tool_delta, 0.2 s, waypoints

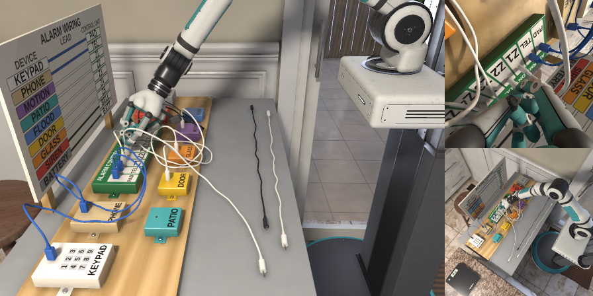R -260 451 847, -53 74 -41, -83 -54 10, 17, tips 0 32 88, 5 -3 142, -5 -9 126, -5 5 142, 18 4 103. Base. Camera 1377, -1 49 87, 100 1 0

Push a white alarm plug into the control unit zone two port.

R497494502500500500505t500496512i486506489m493492486r510488490l502502491 B500499500
